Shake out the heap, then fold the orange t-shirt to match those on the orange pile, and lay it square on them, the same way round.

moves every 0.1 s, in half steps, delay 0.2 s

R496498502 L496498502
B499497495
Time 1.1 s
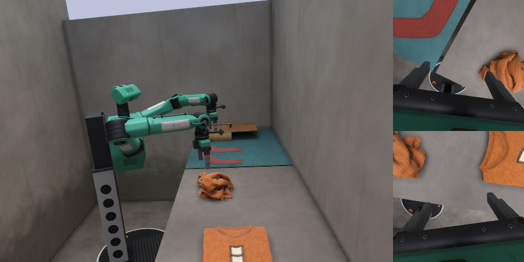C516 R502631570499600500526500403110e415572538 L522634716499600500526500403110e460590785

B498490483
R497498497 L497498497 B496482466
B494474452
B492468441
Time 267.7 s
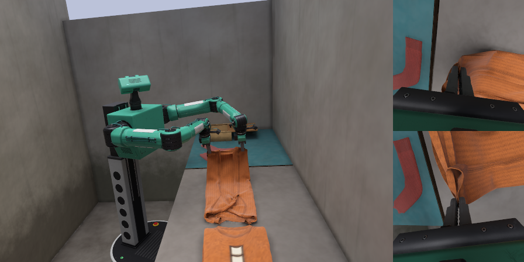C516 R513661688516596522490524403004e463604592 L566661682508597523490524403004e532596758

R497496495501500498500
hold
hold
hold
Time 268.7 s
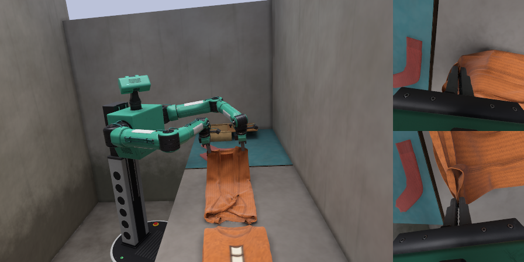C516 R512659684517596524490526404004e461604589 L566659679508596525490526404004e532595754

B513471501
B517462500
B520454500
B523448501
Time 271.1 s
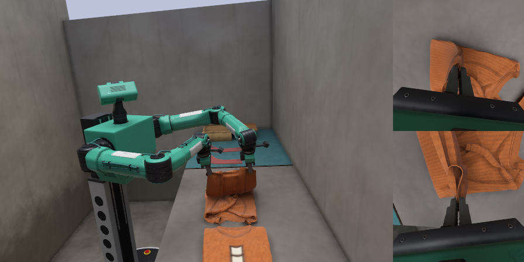C516 R509659602516596524491526404004e458604506 L562659597508596526491526404004e528595671

R497500497 L497498497
R496504492503502500500 L496504492503502500500
R495510488506502500500 L495510485
R494516482506502500500 L493514481504502498500
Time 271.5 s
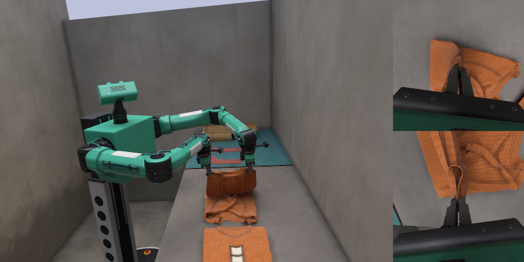C516 R509659602516596524491526404004e457604506 L562659597508596526491526404004e528595671

R494518479506500500500 L493518478507502498500
R493520478507500498500 L494520476508500499500
R492524475508500499500 L495522475508500499500
R494526474508500499500 L494526474510500498500
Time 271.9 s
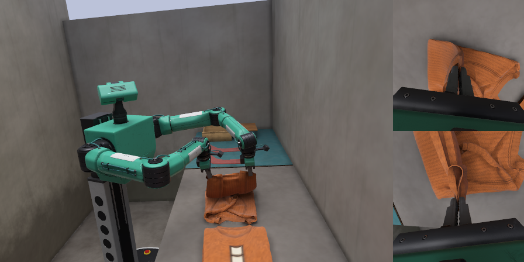C516 R508663599517595528490530405004e455607502 L561663593508595529490529405004e528597666

R494528474508500499500 L492528472510500498500
R492530472510500498500 L493530471510500498500
R492534472510500498500 L493530471510500498500
R491536471511500499500 L492534469510500498500
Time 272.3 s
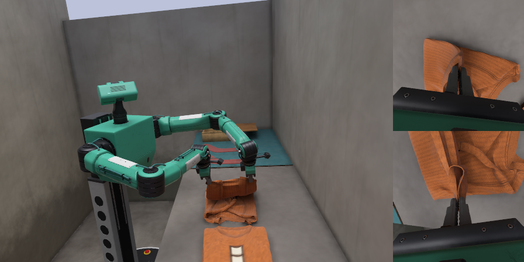C516 R507669593517593534490536407004e450613495 L561669588509593535490536407004e527600656

R491536471511500499500e468534473 L492536469510502498500
R492538469511500499500e465528470 L493536471510502498500
R493538471511500499500e465530473 L494538474511500499500
R494538474510500498500e467540480 L492536475511500499500
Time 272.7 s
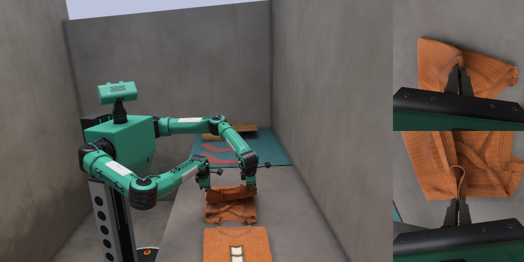C516 R506677587518589541490543410004e442621488 L559677581510590542490543410004e525605644

R492536475510500498500e467534480 L494536476510500498500
R494534479508500499500e473528485 L496532480507500498500
R493532484508500499500 L496530483507500498500
R495528488506500500500 L496528486507500498500
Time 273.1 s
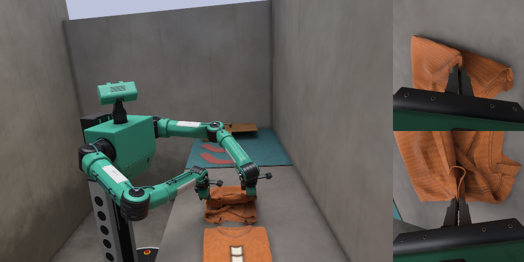C516 R505684581519586547491549414004e435628483 L558684576510587549491550414004e521611632

R496526489506500500500 L495526488506500500500
R496522489506500500500 L496522492506500500500
R496520492 L497518495504500498500
R497516495504500498500 L497516495504502498500
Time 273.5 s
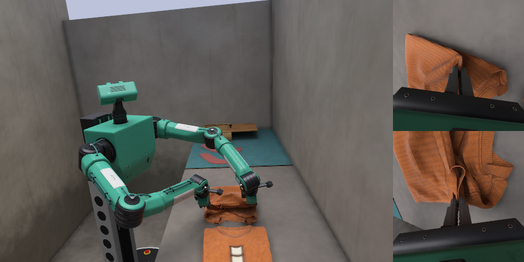C516 R504692577519583552491555417004e430633481 L558692571511584554491555417004e517616624

R497514497 L498514496
R497508497
hold
L497498503
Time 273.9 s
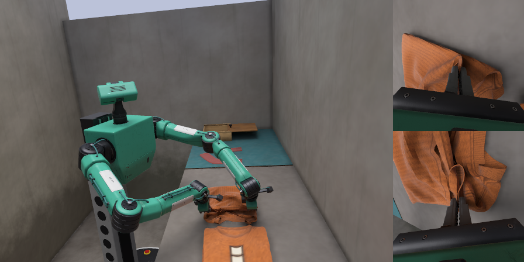C516 R503696576520581555492557419004e428636480 L558696570512582556491557418004e514620619

hold
hold
R497502497 L497504500
R494506492 L498508499502498501500
R492508488 L498510496
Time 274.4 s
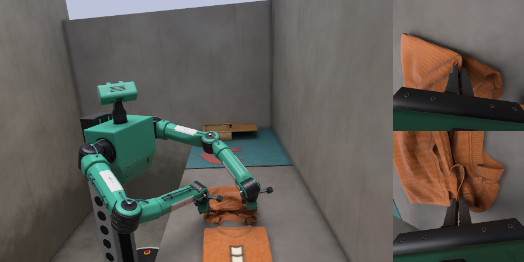C516 R503697575520581555492557418004e427636480 L558696569512582556491557418004e514620619

R492506488502500501500 L498508496
R492506491 L500508497
R492506491 L500508497
R494504495
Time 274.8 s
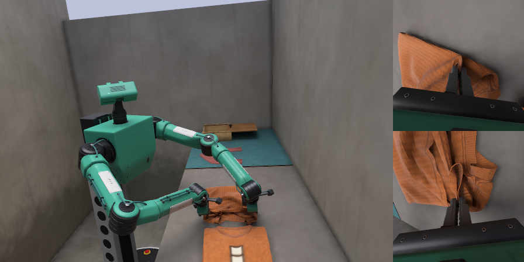C516 R502698573520581555491558419004e425637479 L558699568511582557491558419004e511623616

hold
hold
hold
hold
hold
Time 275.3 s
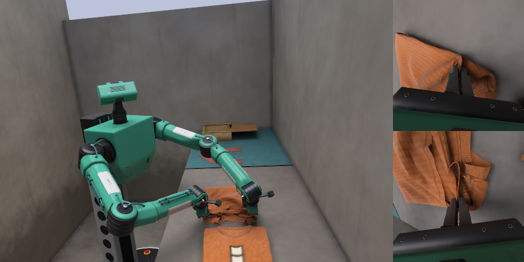C516 R501699571520581556491558419004e424638478 L558700568511582557491558419004e510624615

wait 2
R499498502500500500510 L497496503500500500510
R498498499498500499508 L497496503500500500508
L497496503
R498496499500500500506 L497496503498500499505
hold
